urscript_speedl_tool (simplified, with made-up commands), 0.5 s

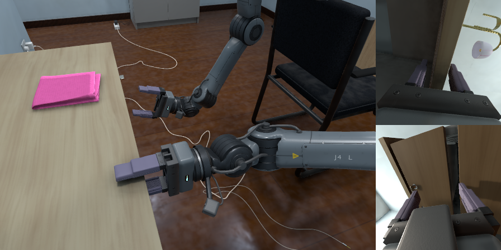R -171 523 712, -89 -34 -30, -32 94 -11, 94. L -107 363 250, -95 0 -32, 0 -100 0, 51. Base. Camera 1081, 1 67 75, 100 -1 0

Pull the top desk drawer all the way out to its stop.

right: speedl(in_tool([-0.002, -0.005, 0.010, 0.14, 0.00, 0.00]), a=5)
right: rq_move(0)
left: speedl(in_tool([0.000, 0.001, 0.004, -0.01, 0.00, 0.00]), a=5)
left: rq_move(255)
set_base([0.000, 0.000, 0.000])
